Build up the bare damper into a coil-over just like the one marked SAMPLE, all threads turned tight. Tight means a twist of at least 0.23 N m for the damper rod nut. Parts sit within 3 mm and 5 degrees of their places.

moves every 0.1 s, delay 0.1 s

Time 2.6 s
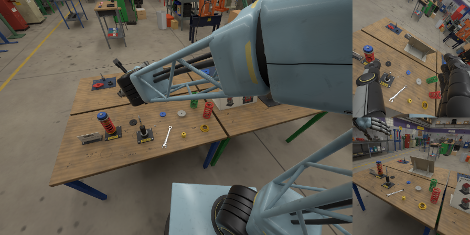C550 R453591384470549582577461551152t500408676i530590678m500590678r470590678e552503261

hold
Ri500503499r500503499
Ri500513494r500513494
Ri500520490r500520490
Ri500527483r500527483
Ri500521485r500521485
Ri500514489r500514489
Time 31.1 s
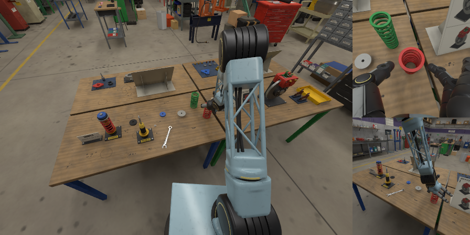C550 R570698450500576565600500500086t500444676i530624657m500553678r470623658e547544353

R500513508i500501499r500501500e494514511
R500509506i500505496r500501500
R500504503i500505496
R500501501
hold
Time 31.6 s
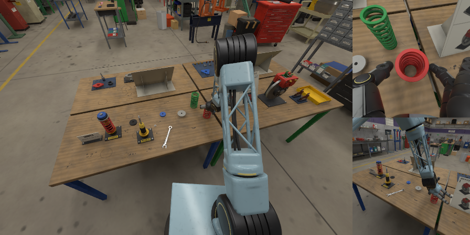C550 R570704454500576565600500500092t500441676i530624657m500557678r470625657e546551358

hold
Rt500501500i500501499m500499500
Rt500505500m500496500
Rt500504500
Rm500495500
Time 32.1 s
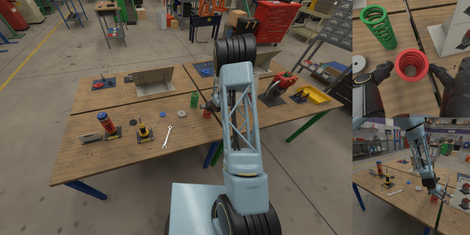C550 R570704454500576565600500500088t500443676i530623658m500555678r470625657e546551358

Rt500504500m500495500
Rt500504500m500495500
Rt500504500m500495500
Rt500505500m500495500
Rt500505500m500495500
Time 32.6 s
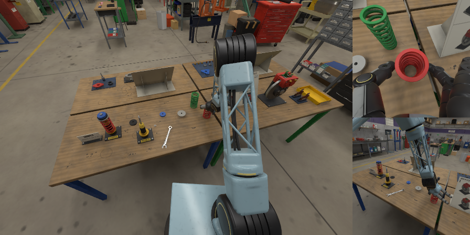C550 R570704454500576565600500500077t500448676i530623659m500548678r470625657e546551358

Rt500505500m500495500
Rt500505500m500495500
Rt500505500m500495500
Rt500505500m500499500
Rt500501500m500499500
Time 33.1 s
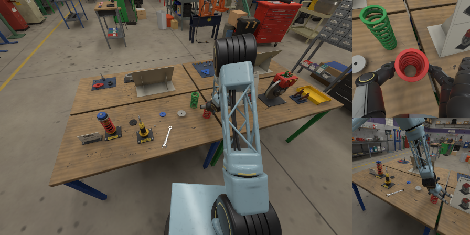C550 R570704454500576565600500500065t500455676i530623659m500543679r470625657e546551358

Rt500512498i500499500m500480496r500498502
Rt500525494i500496503m500460488r500495505
Rt500535489i500493506m500449479r500491507
R501497500i500494505m500454481r500492507
R500493500t500537488i500495504m500452479r500492506
R499483499i500495503r500492506
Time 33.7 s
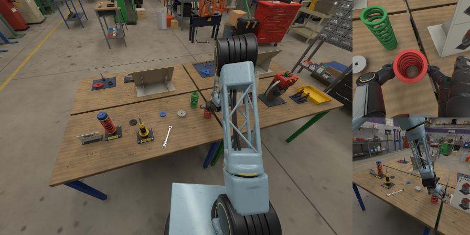C550 R570704454500576565600501500053t500459675i530614666m500536678r470616664e546551358

R494470498501499500500t500533490i500496503m500451478r500492505
R487458494501496500500r500492505
R480452490500493500500e509464466
R472452487500491500500i500501499r500494504e509465464
R466456485500491500500e509468464
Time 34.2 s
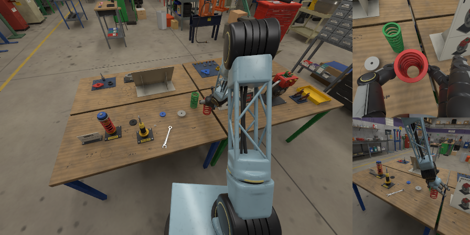C550 R563686451495575566600500507053t500461675i530608670m500537678r470605672e549538347

R462461483499491500500
R460464483499491500500r500500499
R458466483500491500500
R456468482500491500500r500500499
R455471481500490501500r500495502
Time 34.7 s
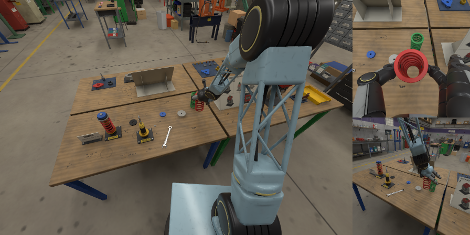C550 R542667442486576564597499522053t500461675i530604673m500537678r470601673e552524329

R455473480500490501500
R455475480500491501500i500504497r500494503e506487477
R452475480500491500500e506489479
R451477480500490500500e511492481
R454478480499491500500e516494485
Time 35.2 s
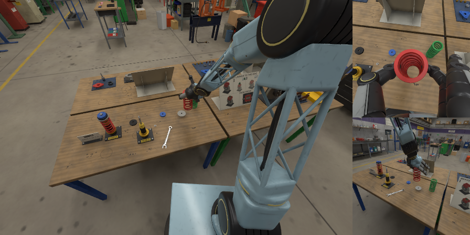C550 R518653432476575561593499538053t500461675i530602674m500537678r470595676e554516316

R454480480499491501500e520497489
R453481481500491501500e521499493
R450482479500490501500e520500497
R450482478500490501500e514500499
R446483477500489501500e511502502
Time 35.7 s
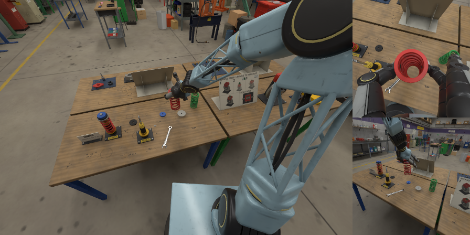C550 R495644422467576556586499551053t500461675i530602674m500537678r470594677e561513310

R447484478500490500500e507503504
R450487479500491500500e504504507
R450489479500491501500
R449491479500491501500
R449492479500491501500
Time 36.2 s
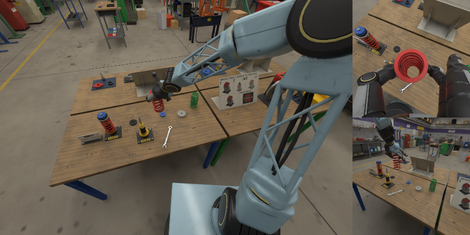C550 R466637410457575550576500565053t500461675i530602674m500537678r470594677e562514311

R452495480500491501500
R457497481500492500500e492508515
R466500485500493500500e492507514
R475501489500495501500e491505509
R484502492
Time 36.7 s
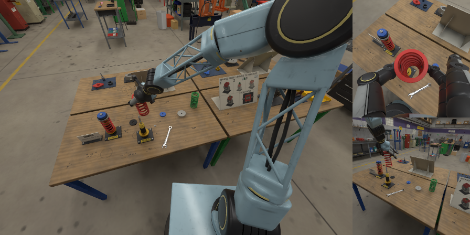C550 R444636401451576543566500575053t500461675i530601674m500537678r470594677e557517317

R489501495
R493500496
R496501498
hold
R500499499
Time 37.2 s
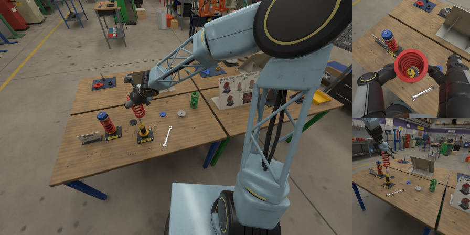C550 R438637399450575543565500576053t500461675i530601674m500537678r470594677e552517318

hold
hold
hold
R498502500498500501500
R497505501496500503500
R497508503495500505500
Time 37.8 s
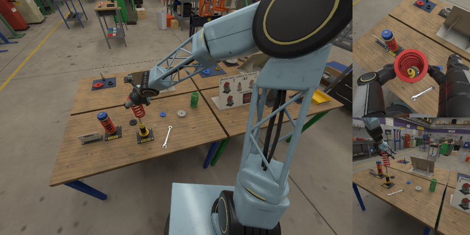C550 R438637399449575542565501576053t500461675i530602674m500537678r470594677e552517319

R498508502495500505500
R499515500
R500522500
R499522498
R501518499
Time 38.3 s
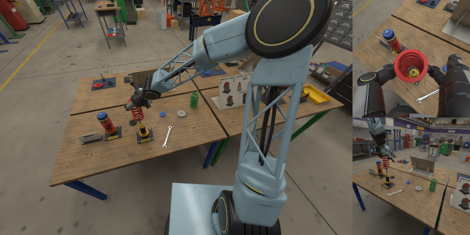C550 R436646400445575537564510576053t500461675i530602674m500537678r470594677e551522326

R502516499
R501517499
R500516499
R501518499
R502523500
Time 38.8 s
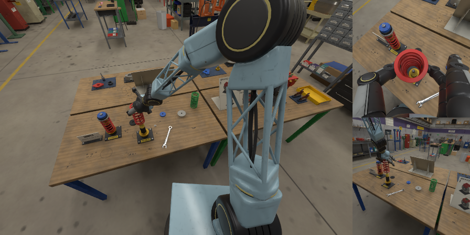C550 R437656400445575537564510576053t500461675i530601674m500537678r470594677e537521323

R501527500t500531491m500449477e473508504
R501528500e478511509
R502530500e477513511
R501530499e475514509
R500526499
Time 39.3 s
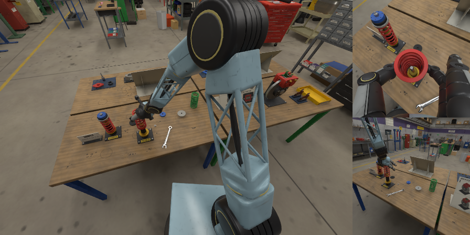C550 R436671400445575537564510576053t500461675i530602674m500537678r470594677e523526326

R501519499
R502511499
R501508499
R500505500
R500503500
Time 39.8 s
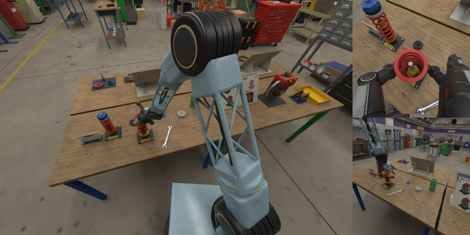C550 R437681400445575537564510576053t500461675i530602674m500537678r470594677e516531329

R501500499
R501499499
hold
hold
hold
R501501499
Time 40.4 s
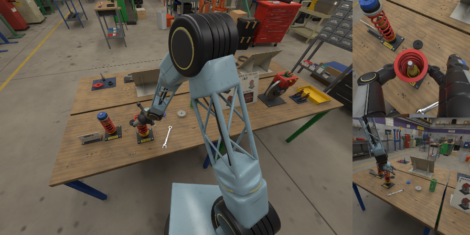C550 R437683400445575537565510576053t500461675i530602674m500537678r470594677e515531330

R501504499
R501506499
R501507499
R502507499
R501507499
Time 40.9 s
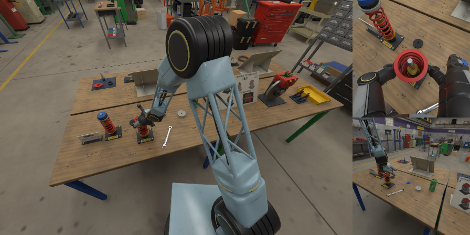C550 R437686399445575537564510576053t500461675i530602674m500537678r470594677e513533331

hold
R500502499
hold
hold
R500498500
R500495500
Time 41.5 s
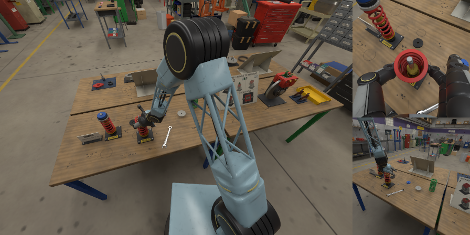C550 R437687399445575537564509576053t500461675i530602674m500537678r470594677e511534332

R499495499
R499496498
R500499498
R500500499
R501502499
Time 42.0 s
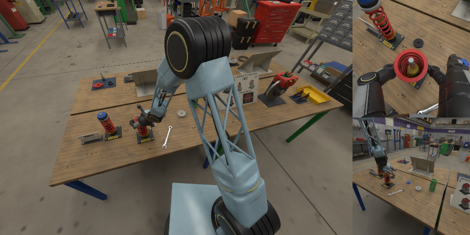C550 R437686399445575537565510576053t500461675i530602674m500537678r470594677e512533331

R500503499
hold
R501502500
hold
hold
R500498500
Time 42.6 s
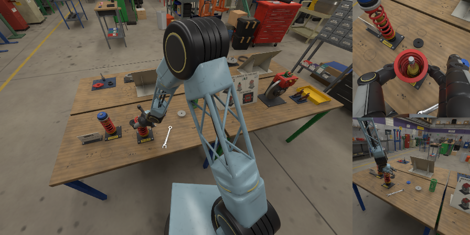C550 R436687399445575537564510576053t500461675i530602674m500537678r470594677e511534331

R500495500
R502495502
R504496503
R503499503
R501501501
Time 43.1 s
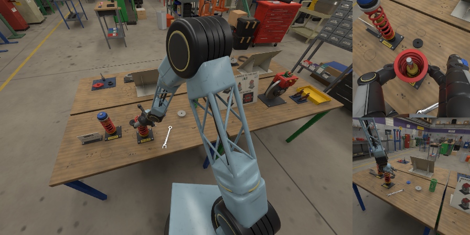C550 R437686400445575537565510576053t500461675i530602674m500537678r470594677e513533331

R501502500
R501503499
hold
hold
hold
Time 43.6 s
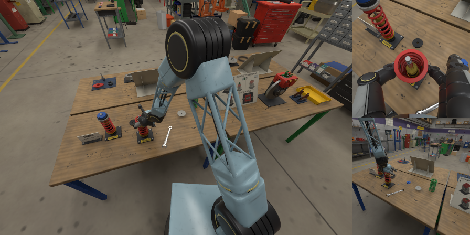C550 R437687400445575537564510576053t500461675i530602674m500537678r470594677e512534332

R500498500
R500495500
R500495499e500498496
R501496497
hold
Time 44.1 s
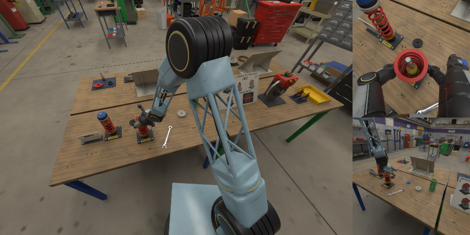C550 R437686400445575537565510576053t500461675i530602674m500537678r470594677e513533331

R500500498
R500502499
R500504499
hold
hold
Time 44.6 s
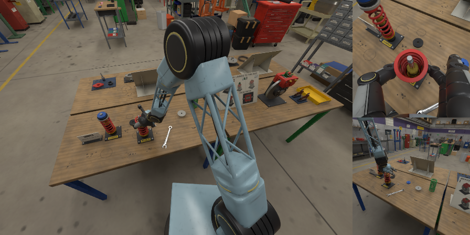C550 R437687399445575537565510576053t500461675i530602674m500537678r470594677e512534331

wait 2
R501498500
R500496500m500449476
R498495502
R497496503
R498498502
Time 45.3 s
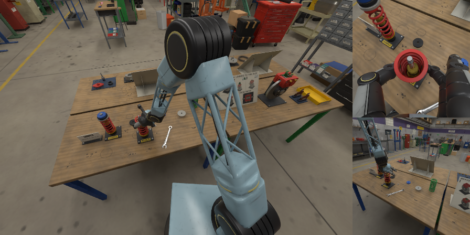C550 R437686399445575537565510576053t500461675i530602674m500537678r470594677e512533331

R500500500
R501502500
R501503500
R500502500
hold
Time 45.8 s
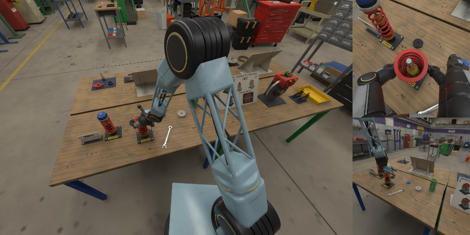C550 R436687400445575537565510576053t500461675i530602674m500537678r470594677e512534332

hold
R500498500
R500495499
R501495498
R502496496
R502499497
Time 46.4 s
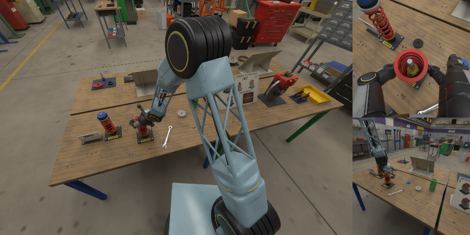C550 R437686399445575537565510576053t500461675i530602674m500537678r470594677e513533331

R501501499
R501502499
R501503499
hold
R500502500
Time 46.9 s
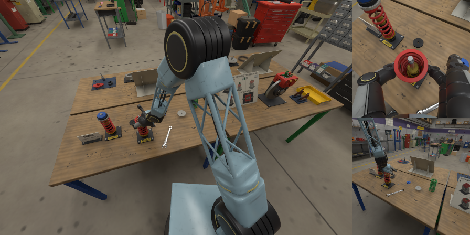C550 R437687399445575537564510576053t500461675i530602674m500537678r470594677e512534331

hold
hold
R500498500
R500496500
R500495502
R500496504
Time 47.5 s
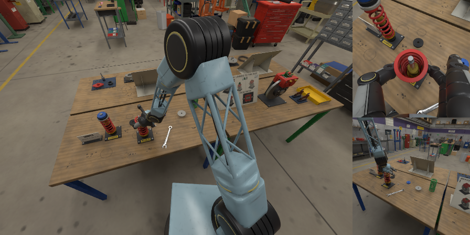C550 R437687399445575537565510576053t500461675i530602674m500537678r470594677e512533331

hold
R501501501
R501502500
R501503500
R501502500
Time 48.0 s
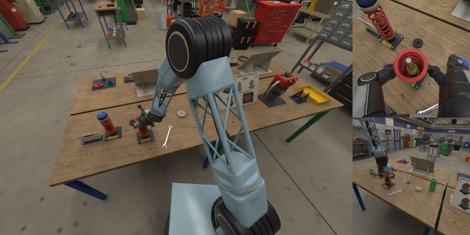C550 R437687400445575537564510576053t500461675i530602674m500537678r470594677e513534332

hold
hold
R500498500
R500495500
R501495499
R503496498e499498497
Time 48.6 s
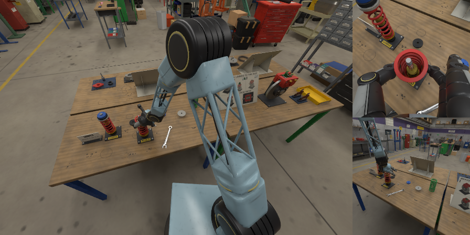C550 R437686400445575537565510576053t500461675i530602674m500537678r470594677e513534332

R503499498
R501500499
R500502499
R500503499
R501502499
